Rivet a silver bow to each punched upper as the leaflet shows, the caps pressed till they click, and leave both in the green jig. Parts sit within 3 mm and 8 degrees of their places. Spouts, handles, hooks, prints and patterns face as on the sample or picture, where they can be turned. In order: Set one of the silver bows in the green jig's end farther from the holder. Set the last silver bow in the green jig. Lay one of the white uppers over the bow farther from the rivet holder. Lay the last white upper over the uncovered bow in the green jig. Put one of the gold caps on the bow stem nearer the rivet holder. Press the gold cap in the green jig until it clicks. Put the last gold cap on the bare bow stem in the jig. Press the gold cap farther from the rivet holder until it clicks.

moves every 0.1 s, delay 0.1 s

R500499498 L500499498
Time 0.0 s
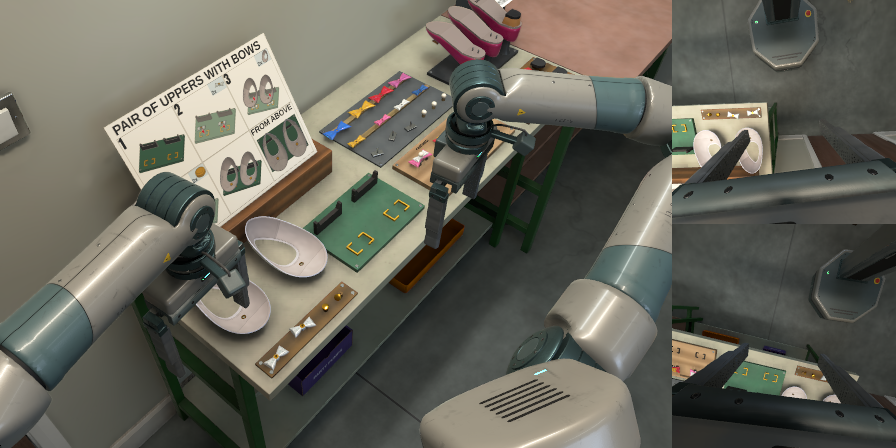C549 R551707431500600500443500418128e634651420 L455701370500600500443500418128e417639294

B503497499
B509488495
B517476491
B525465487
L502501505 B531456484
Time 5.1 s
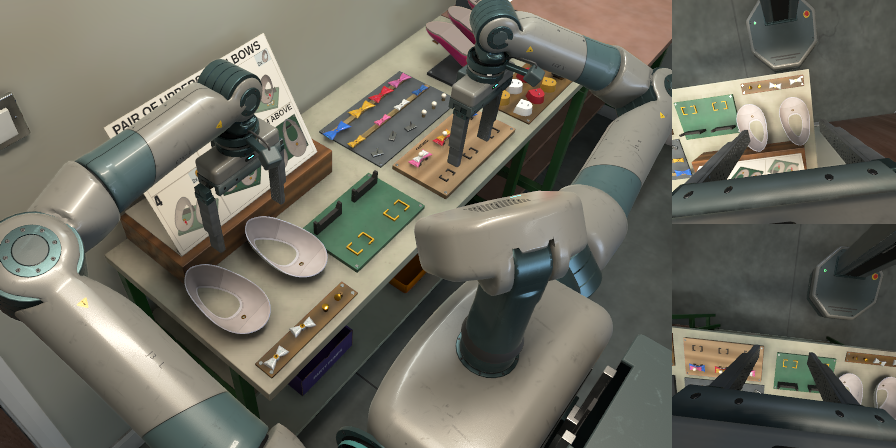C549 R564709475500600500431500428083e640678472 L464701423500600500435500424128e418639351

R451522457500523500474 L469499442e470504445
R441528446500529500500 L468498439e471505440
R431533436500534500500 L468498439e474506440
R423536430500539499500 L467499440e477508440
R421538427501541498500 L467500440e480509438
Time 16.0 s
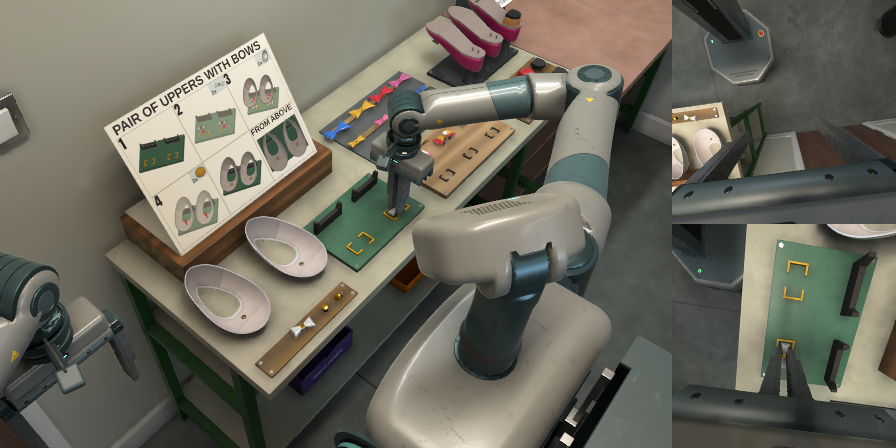C549 R535763488500600500424500565010e619683483 L418701341500600500435500424128e400655261

hold
R500501499500500500510
R501501499500500500508
hold
hold
R501499499
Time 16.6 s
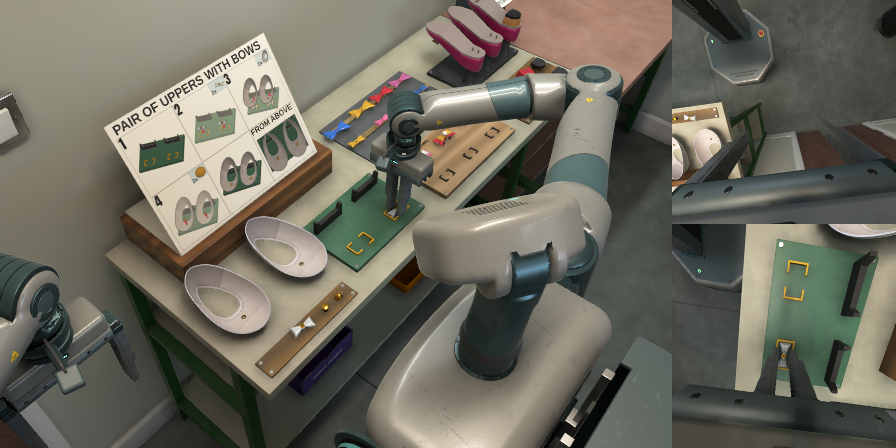C549 R535763488500600500424500565018e619683483 L418701341500600500435500424128e400655261

R501494499
R500486499
R499474498500501500500
R498467495500502500500
R492471487500503500500
R485481476500503500508
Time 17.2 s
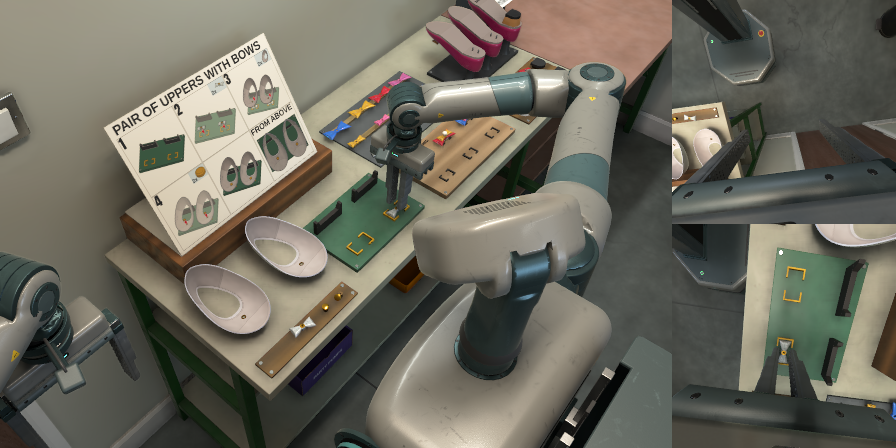C549 R535757488500600500425500566018e620681483 L418701341500600500435500424128e400655261

R476491462500503500500e473496511
R468496452500504500500e461497514
R464499445500505500500e452498516
R463500442500505500500e445500514
R463500441500505500500e440500513
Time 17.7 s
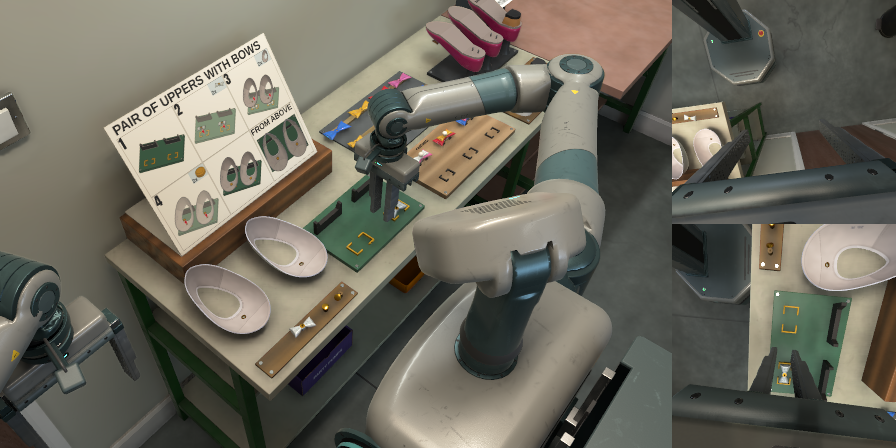C549 R522752470500600500429500571026e603680489 L418701341500600500435500424128e400655261

R463500441499505500500e436501511
R463500442499505500500e431501507
R463500442499504501500e428501503
R463500442500504501500e425501499
R463500441500505501500e423502494
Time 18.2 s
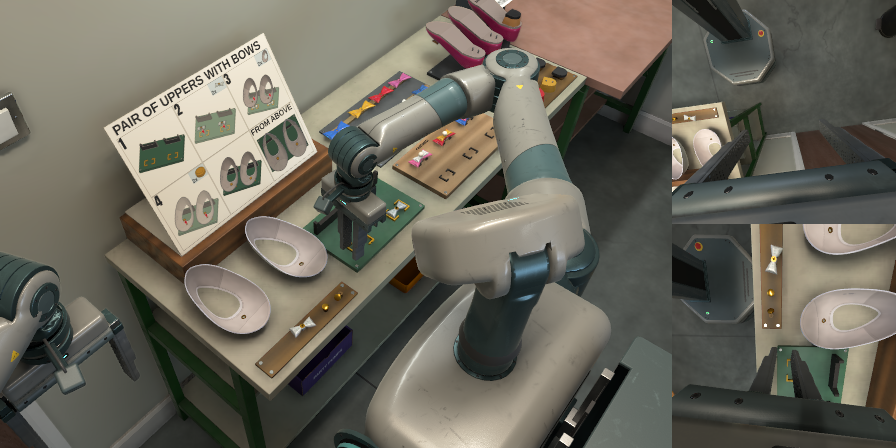C549 R506752445500600501435500576026e573680492 L418701341500600500435500424128e400655261

R463500442499505500500e422503489
R463500443499505500500e423502484
R466500447499504500500
R471501453500504501500
R479507466
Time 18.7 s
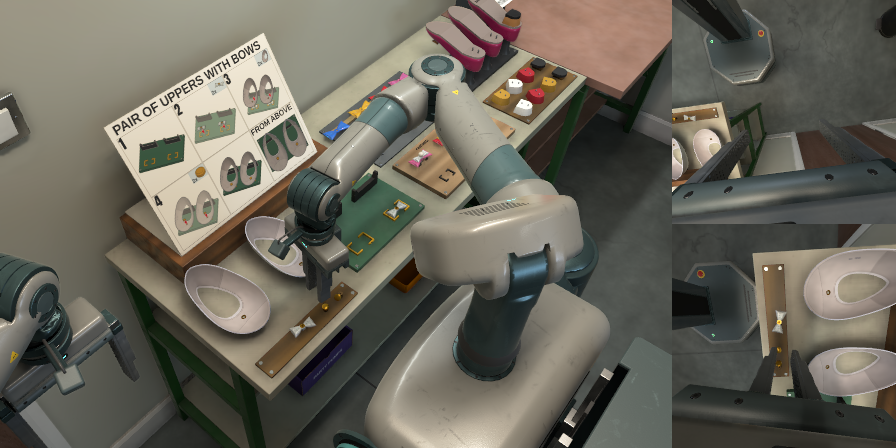C549 R490753421501600500440500580026e540680485 L418701341500600500435500424128e400655261

R488514479
R495518490
R499517497
R501511499
R501505500
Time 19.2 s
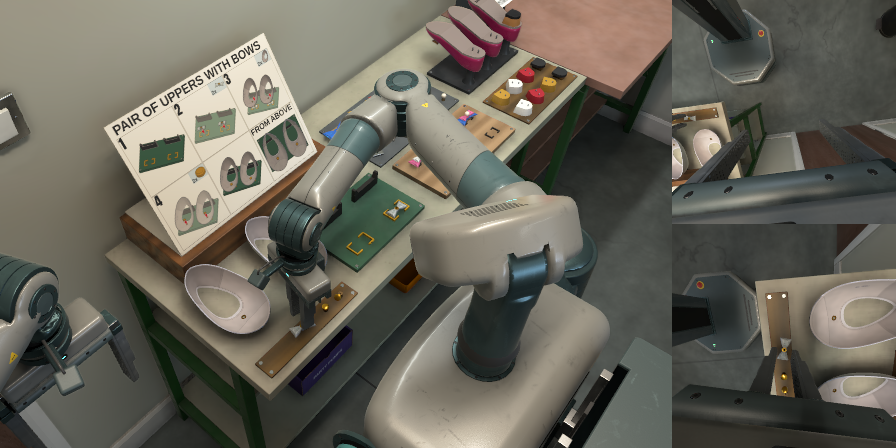C549 R485758413500600501442499581026e533685482 L418701341500600500435500424128e400655261

R501501500
hold
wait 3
R502500501
hold
hold
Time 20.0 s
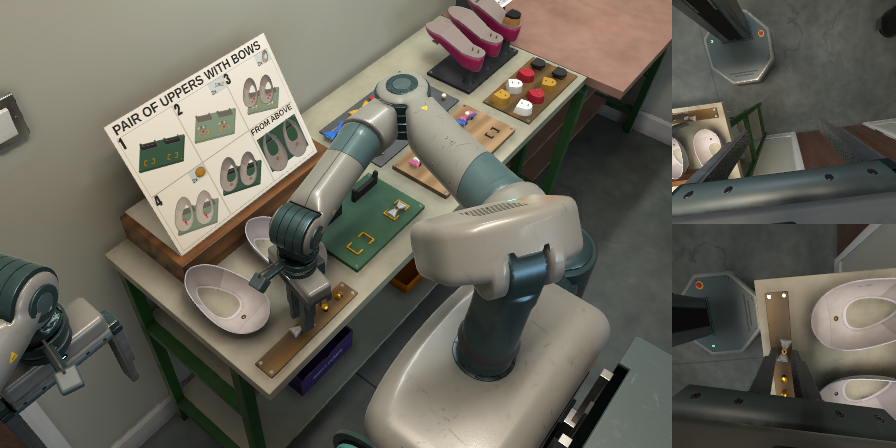C549 R485760413500600500441499581026e534686482 L418701341500600500435500424128e400655261

hold
R501505500499501500496
R501510501499502500500
R502514501
R502513501
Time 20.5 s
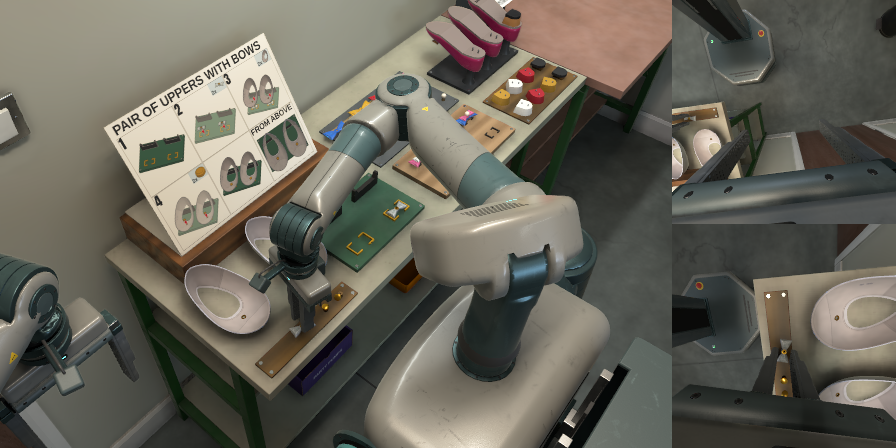C549 R485762413500600500442500582022e534688483 L418701341500600500435500424128e400655261

R501509500
hold
hold
R501500500
R501500500500500500478
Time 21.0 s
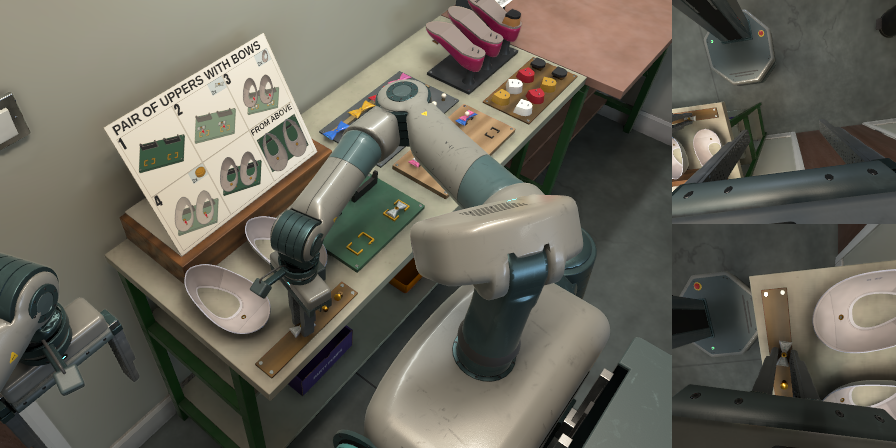C549 R485765414500600500443500582022e534690482 L418701341500600500435500424128e400655261

hold
hold
hold
hold
hold
R501493500
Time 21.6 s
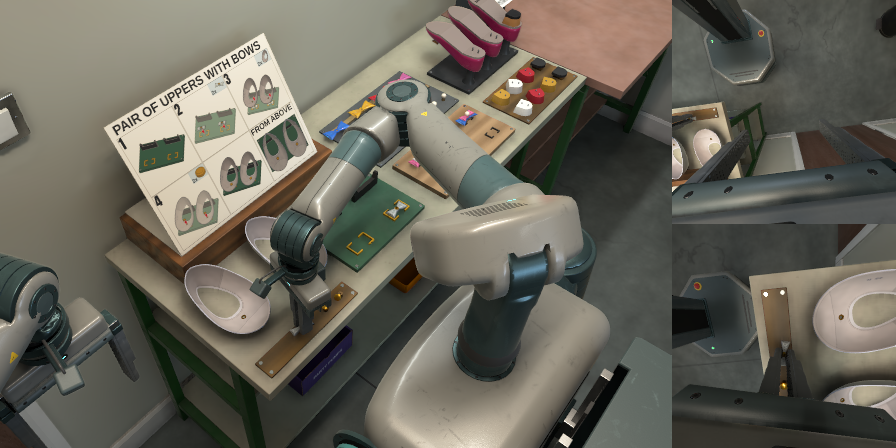C549 R485765414500600500443500582010e534690482 L418701341500600500435500424128e400655261

R501486500
R501473500500499500500
R503466502500498500500e502475502
R506467508500497500500
R511476517500496500500
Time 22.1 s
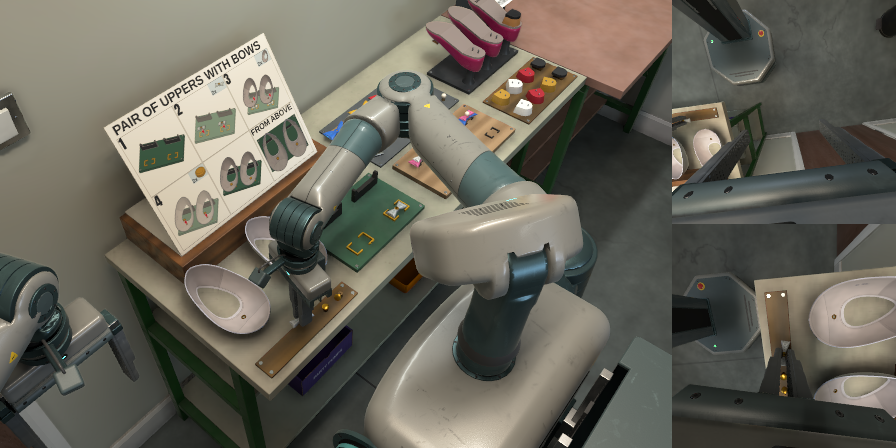C549 R485756414500600500442500581010e535685483 L418701341500600500435500424128e400655261

R519488531500495500500
R526495543500494500500
R531499552500494500500
R533500555500493500500
R534500556500493500500e569497511
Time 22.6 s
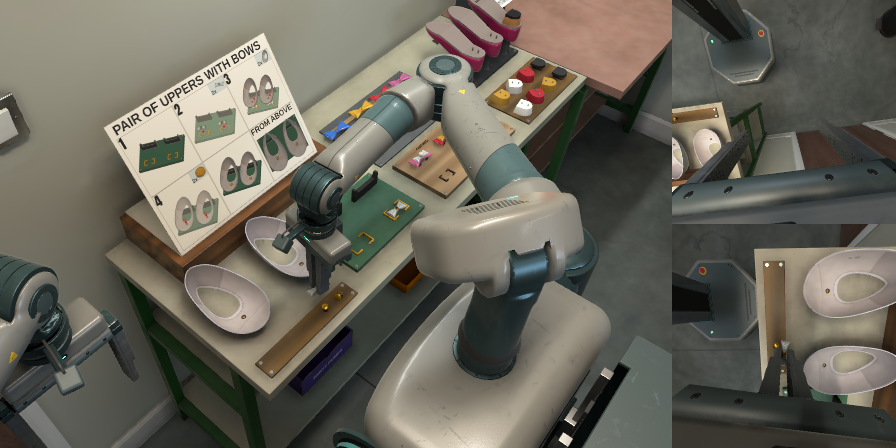C549 R494752430500600499435500576010e552681489 L418701341500600500435500424128e400655261

R534500556501493499500
R533500557501494499500
R533501555501494500500
R530501550500494500500
R526502543500494500500
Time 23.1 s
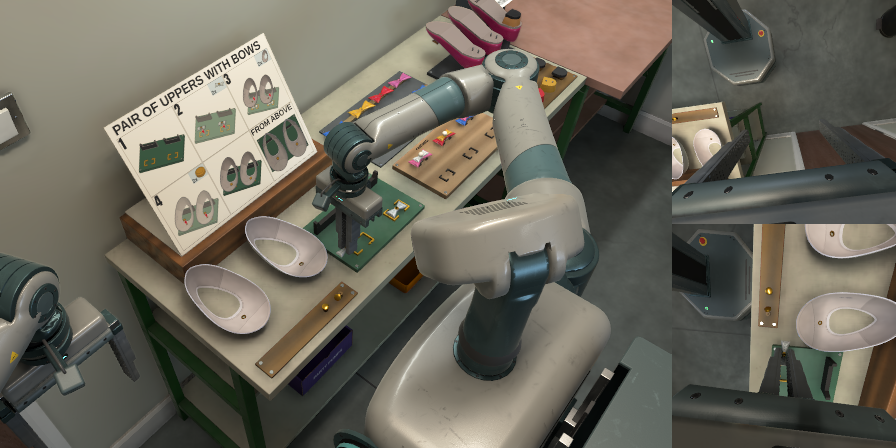C549 R508753454500600499428501569010e582680492 L418701341500600500435500424128e400655261

R518508530
R511514518501498500500
R505518507
R502516502e499503500
R501511500e497503500
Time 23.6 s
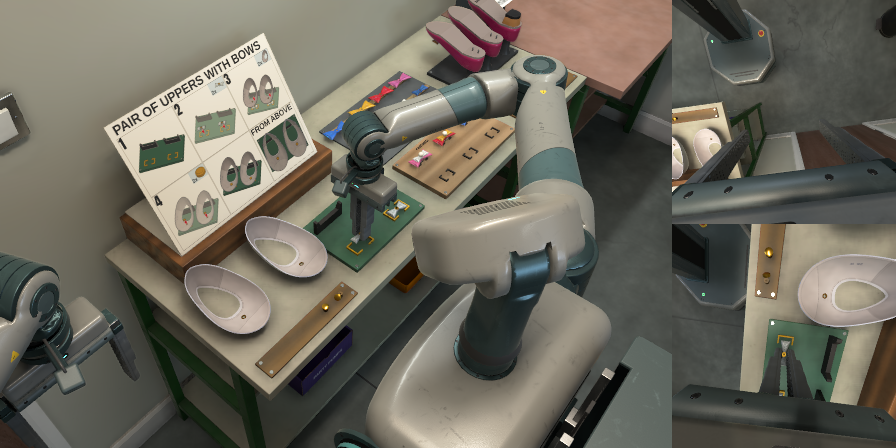C549 R515759465500600499425501566010e595683490 L418701341500600500435500424128e400655261

Re497501500
R501501499
hold
hold
hold
hold
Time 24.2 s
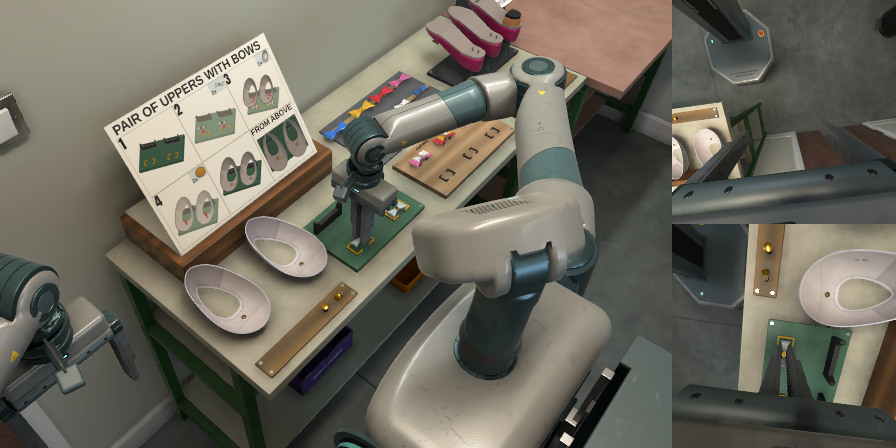C549 R515760465500600500425500566010e596683490 L418701341500600500435500424128e400655261

hold
R500499499
hold
hold
R500499499
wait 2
R501503500
R501507500501499500500
R501510500
R501509500
R501506499
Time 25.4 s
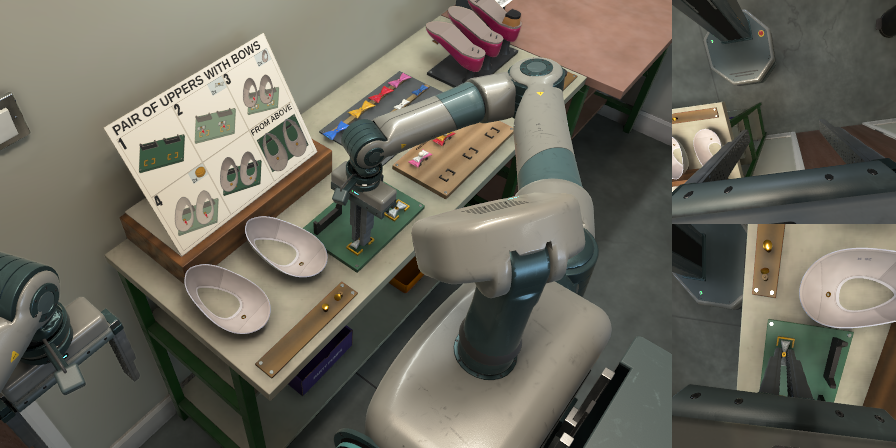C549 R514762465500600500424500565010e595684490 L418701341500600500435500424128e400655261

R501503499
hold
hold
R500500499500500500510
R500500499500500500508
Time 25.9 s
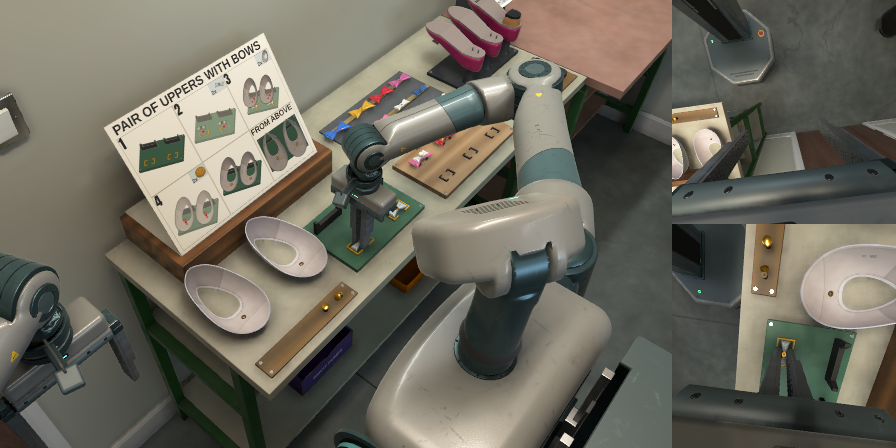C549 R515763465500600501424500565010e595685490 L418701341500600500435500424128e400655261

hold
hold
R501497500
R501491500
R501479500499497500500
R501466499499492499500
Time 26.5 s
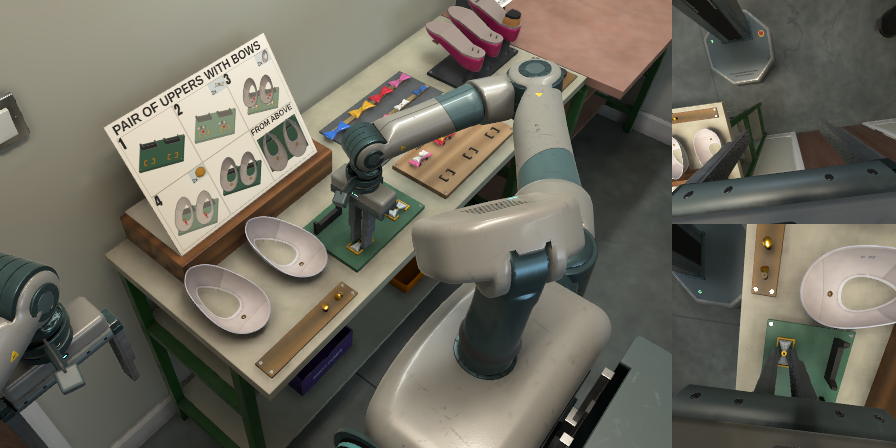C549 R515761465500600500424500565018e595684490 L418701341500600500435500424128e400655261

R499458497498488497500
R494456494498486497500e485479502
R489464491498484496510
R484475488498483496500
R476487483498482495500
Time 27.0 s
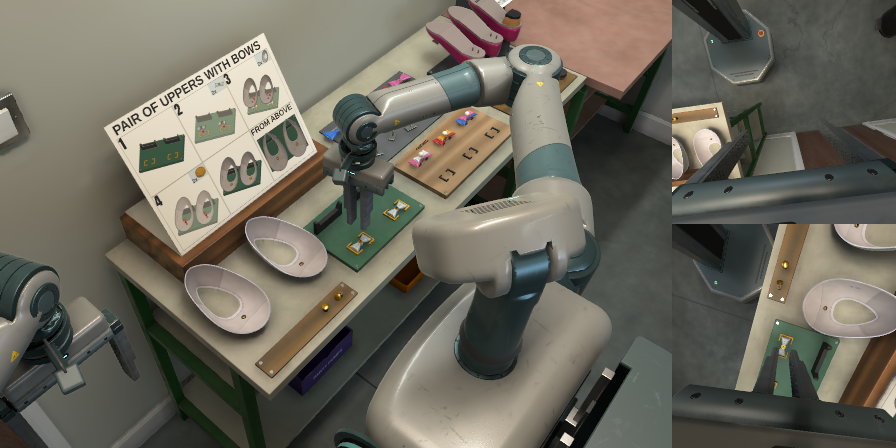C549 R512746463504600498413505549028e591677491 L418701341500600500435500424128e400655261

R466494477497481495500
R457498472497479495500
R453500469497478496500e429497495
R451500469498478496500
R452500468498478496500
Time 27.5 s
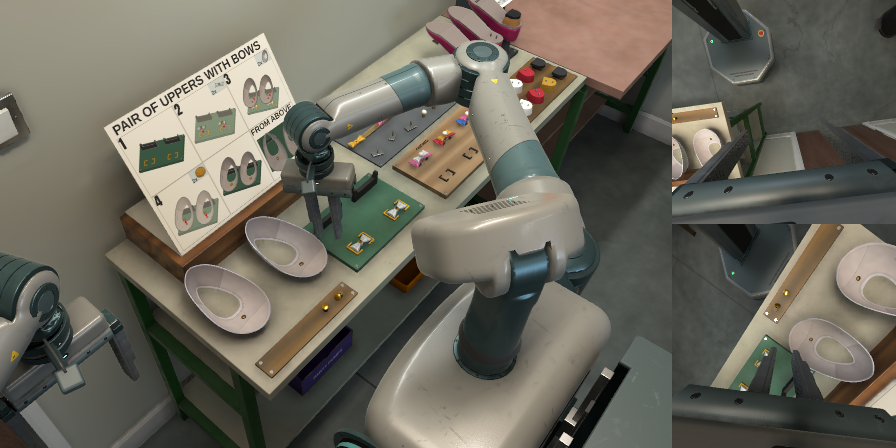C549 R493744451513599497402514517028e561675490 L418701341500600500435500424128e400655261

R452499468497478496500
R452500469497478496500
R452500469497478496500
R451500469497478496500
R452499469497478496500
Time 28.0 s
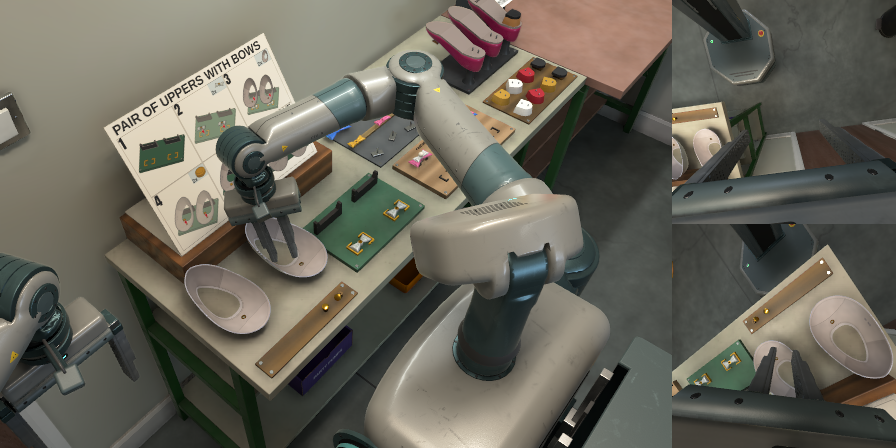C549 R474744439521598498403520487028e537675484 L418701341500600500435500424128e400655261

R452499470498479496500e440499465
R452499470498478496500
R452500470498478496500e442493456
R452500470497478496500e446489453
R452499471497478496500e449492450
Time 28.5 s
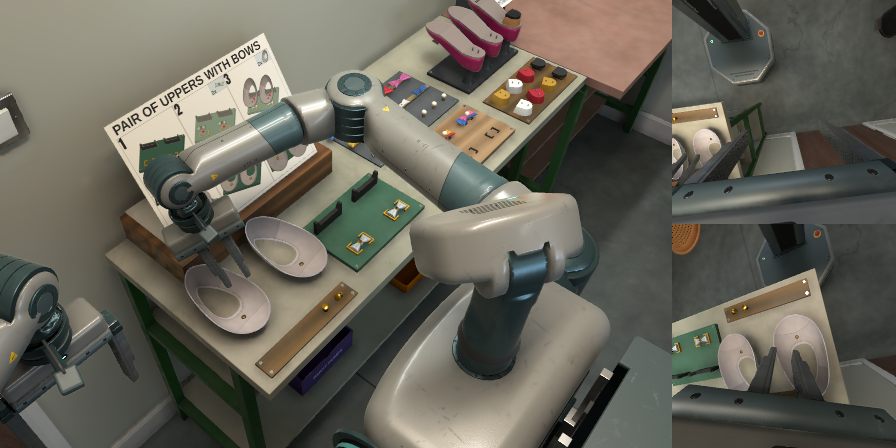C549 R452744426528596502414526455028e510675468 L418701341500600500435500424128e400655261

R457499474498480497500e456493452
R466499478498483497500e465491457
R477503486499488499500e476494469
R489510492499493500500e486500482
R498515497
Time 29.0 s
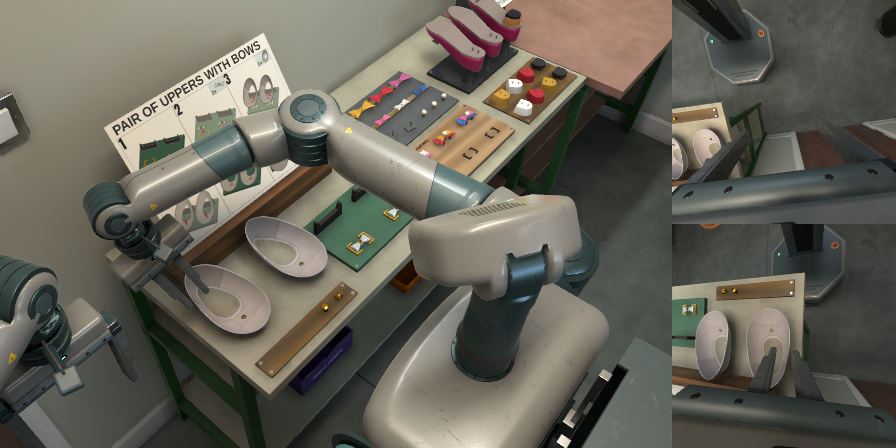C549 R436745416532594506430528434028e492671449 L418701341500600500435500424128e400655261

R503517499
R505513500
hold
R503502500
hold
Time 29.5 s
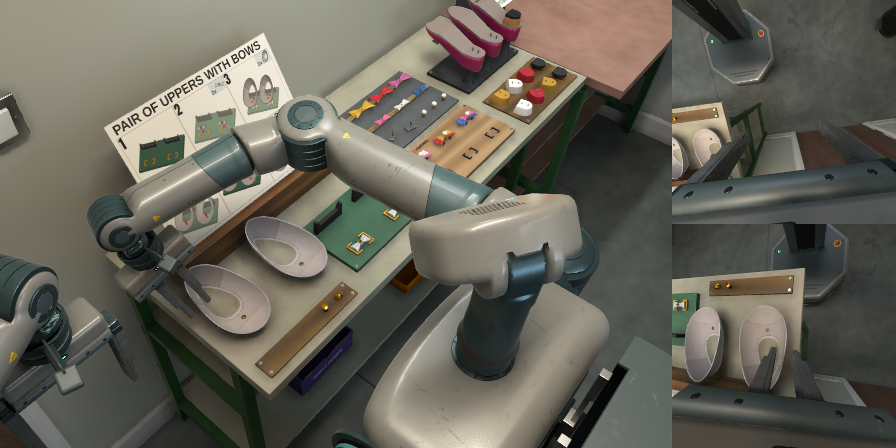C549 R437751416532595507431528433028e491673448 L418701341500600500435500424128e400655261

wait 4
R502499501
hold
hold
hold
R503504501501500500496
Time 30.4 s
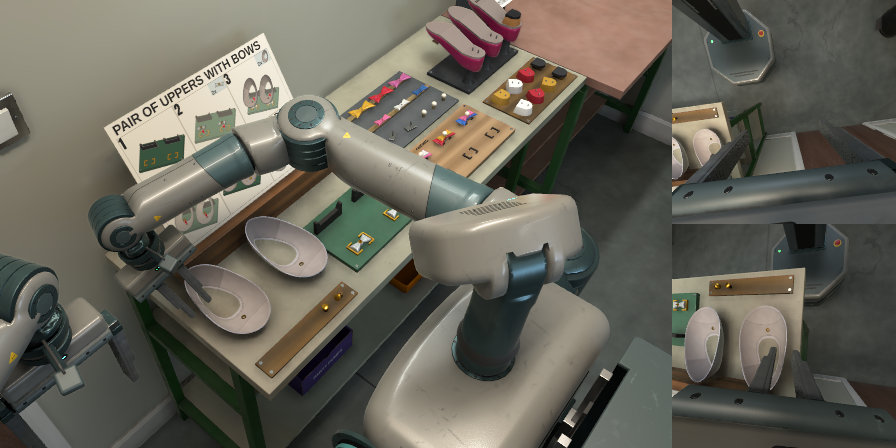C549 R437751416532595506431528433028e491673449 L418701341500600500435500424128e400655261

R504510501501500499500
R507517501
R508522501
R508521502500500499500
R507517502
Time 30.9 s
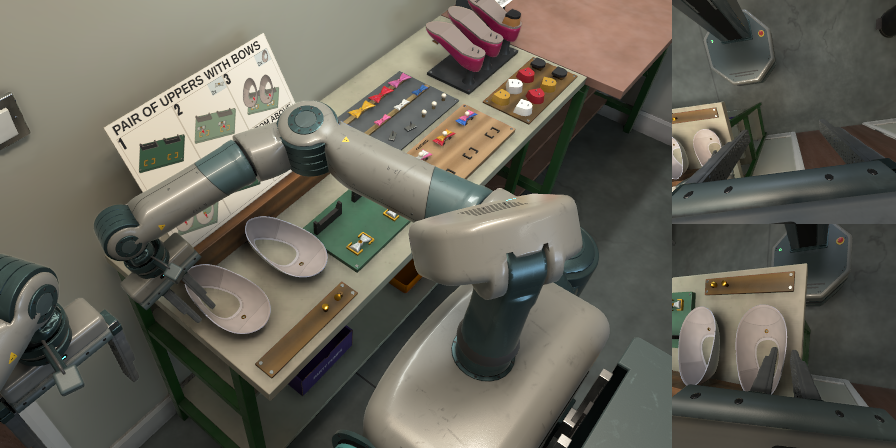C549 R439758417533594507431529433024e492678449 L418701341500600500435500424128e400655261

R505510501
hold
R502501500
hold
R502499501500500501476
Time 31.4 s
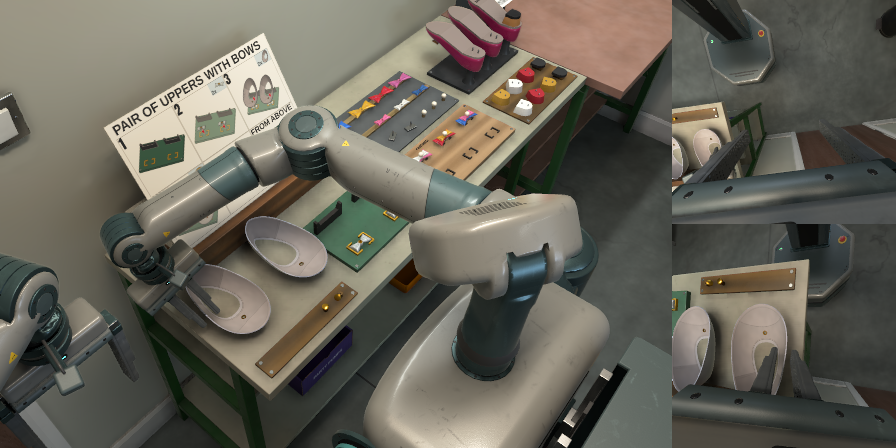C549 R440761417534594507432530433024e492679449 L418701341500600500435500424128e400655261

hold
hold
R501499500
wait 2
R501493500
R501485500
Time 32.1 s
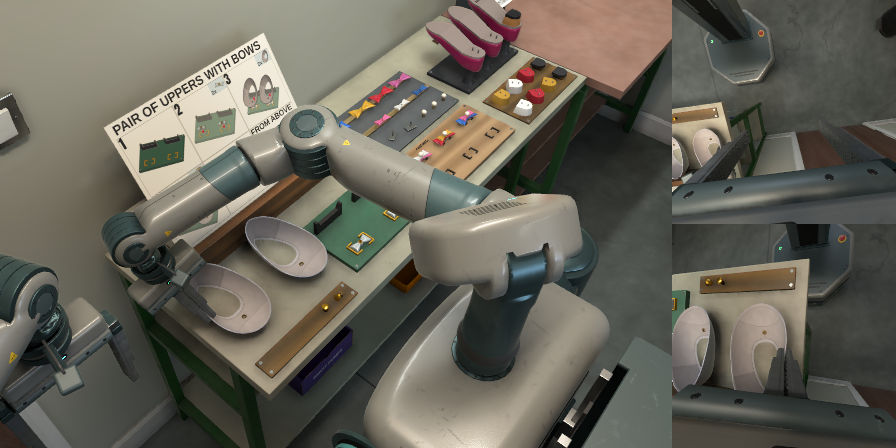C549 R440761417533594507431529433002e492679450 L418701341500600500435500424128e400655261

R501470500501500500500
R502460501501501501500
R507457504
R513462510501501501500
R525475520501501501500
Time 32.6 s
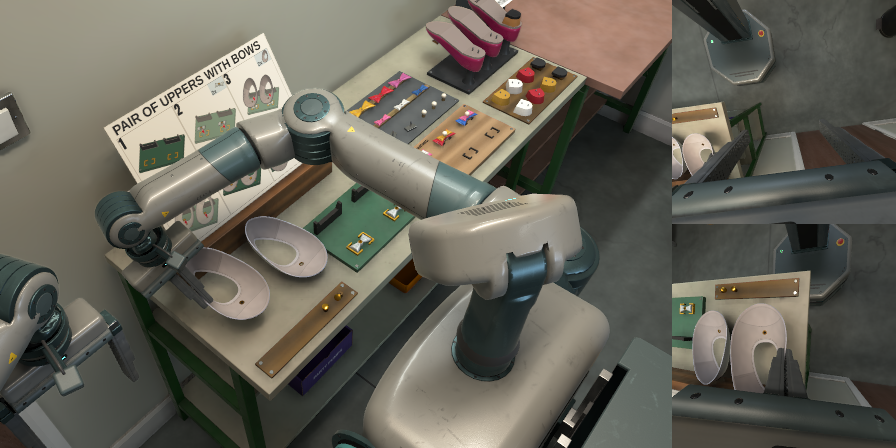C549 R441746418532594508431529434002e495670452 L418701341500600500435500424128e400655261

R535487529501502502500
R544495537501502502500
R549498541501502502500e546493541
R551499542502501502500
R551499542502501502500
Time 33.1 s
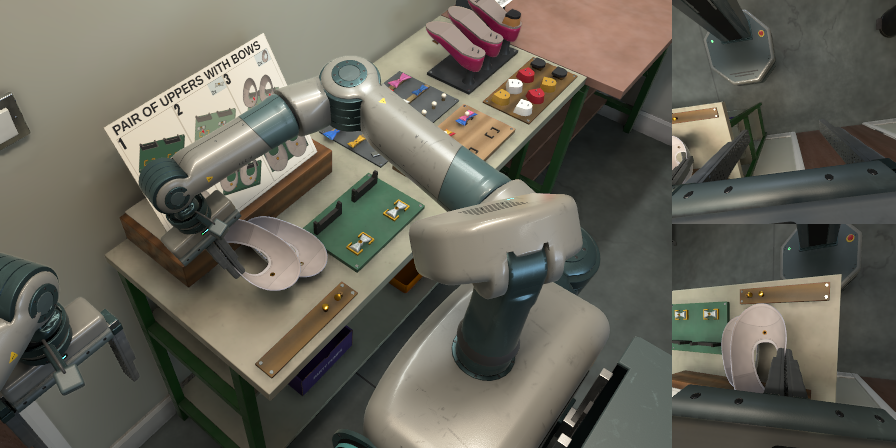C549 R459743434528595510428528437002e513665469 L418701341500600500435500424128e400655261

R551500542502502501500
R551500543501502501500
R551500543501502501500
R551500543501501502500e560497526
R551500542502501502500e559499522
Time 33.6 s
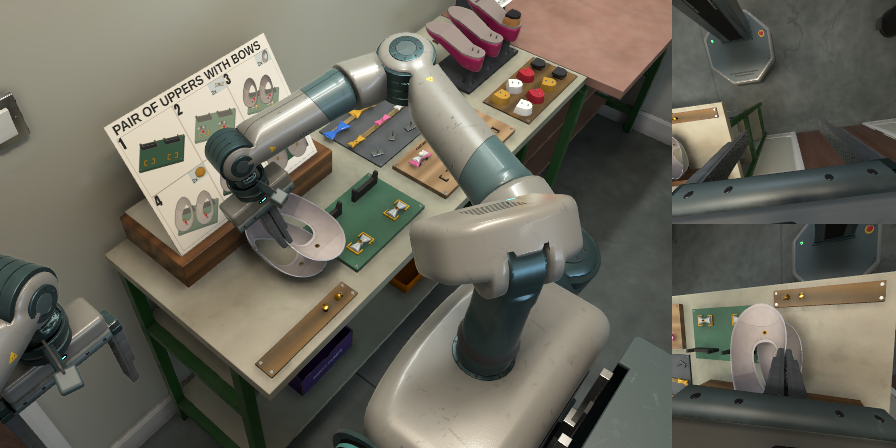C549 R481743452526596511426527439002e538665483 L418701341500600500435500424128e400655261

R551500542502502502500e563500520
R551500542502502502500e564503517
R551500543502502502500e564503513
R551500543502501502500e563503509
R550500542502501502500
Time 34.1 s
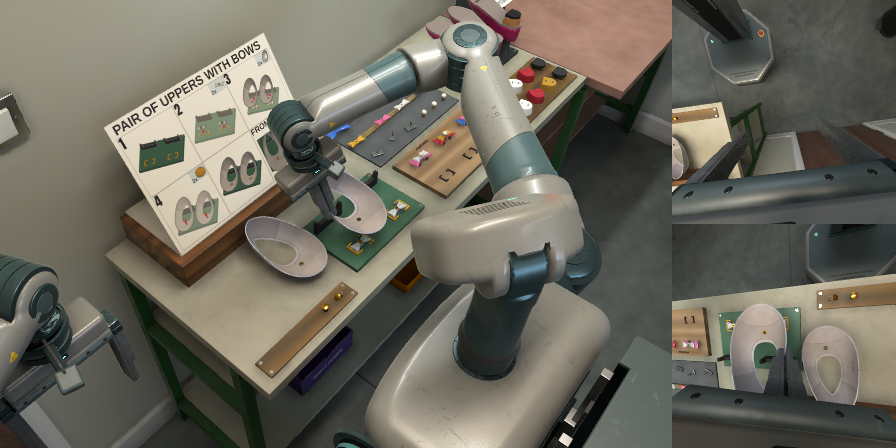C549 R502744471522597513423525441002e567665490 L418701341500600500435500424128e400655261

R548499539
R543500535502502501500
R533504527
R522508519501501501500
R512512509
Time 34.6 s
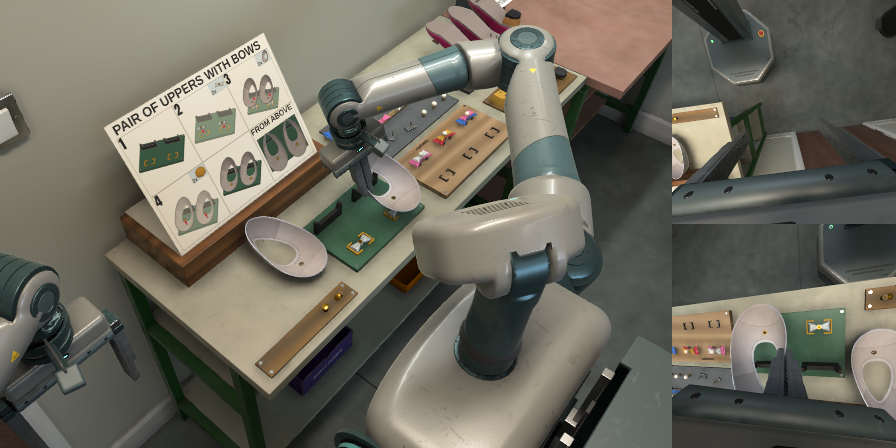C549 R519745485520597514422525443002e588668491 L419701341500600500435500424128e400655261

R505514503
R502511500
hold
hold
hold
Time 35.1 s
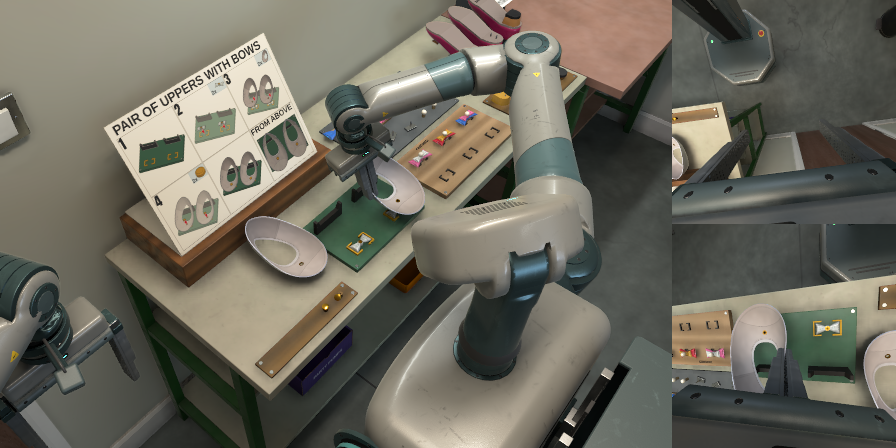C549 R520749486520597514422525443002e590671491 L418701341500600500435500424128e400655261

hold
hold
R500500499
R499500498
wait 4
R501502499500500499500
R501505499
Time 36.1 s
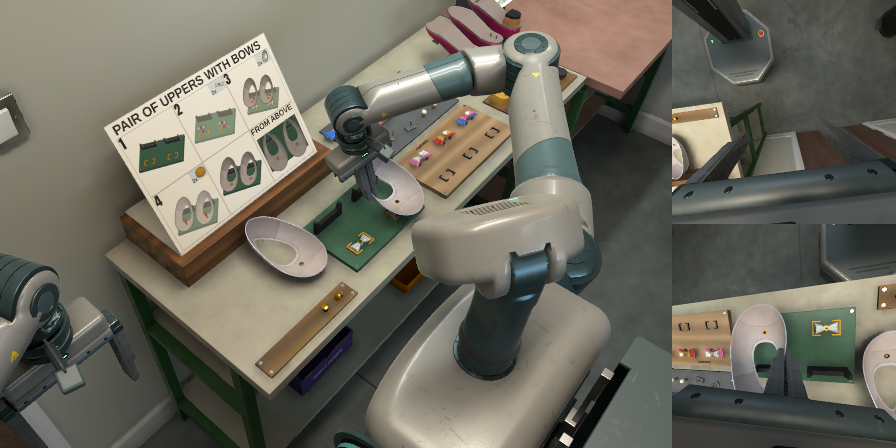C549 R520749486520597514422525443002e589671491 L418701341500600500435500424128e400655261

R501508499
R500510499500500499500
R500509499
R500507499
R501504500
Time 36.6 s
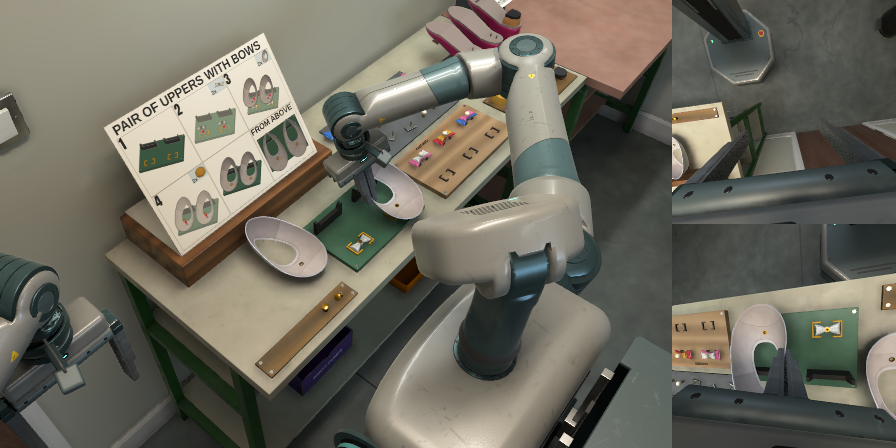C549 R520753486522597514422526443002e588672491 L418701341500600500435500424128e400655261

R501502500
hold
hold
hold
R501499499500500500520
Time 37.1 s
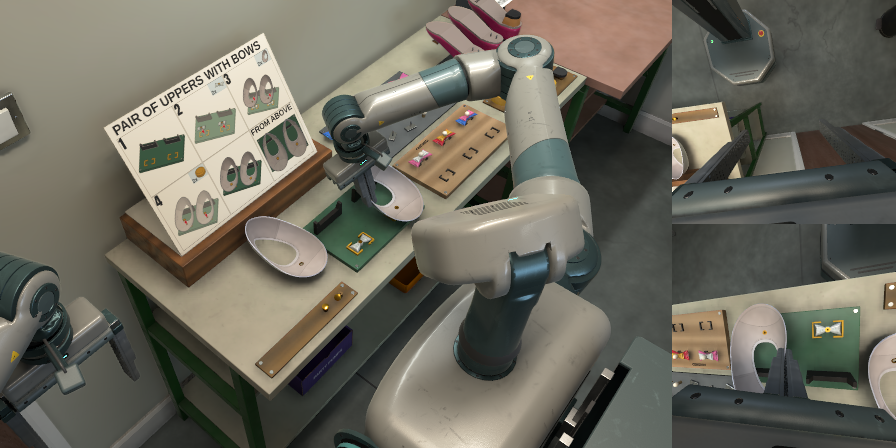C549 R520754486522597514422526443002e588673491 L418701341500600500435500424128e400655261

hold
hold
hold
R500496499
R499491498
R496482497e496490500
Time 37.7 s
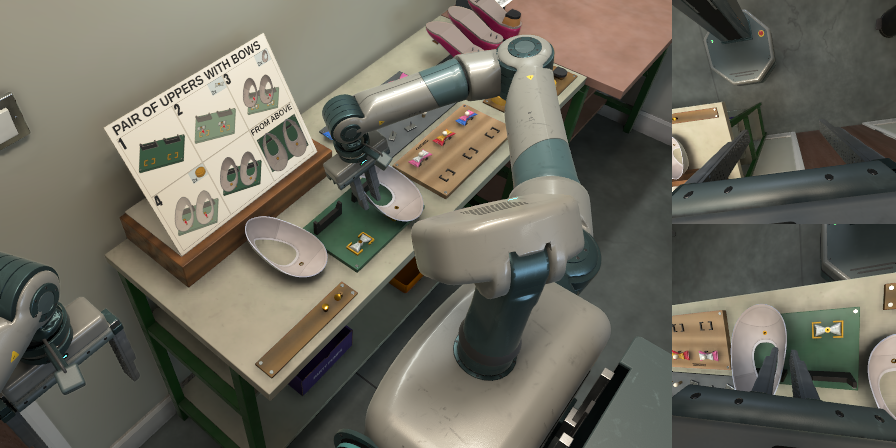C549 R520753486522597514422526443022e588672491 L418701341500600500435500424128e400655261

R494473495500499500500e491484499
R489471491499499499500e484483499
R483477487499498498500e476488500
R473486481498498498506e463492500
R462494475498497498500
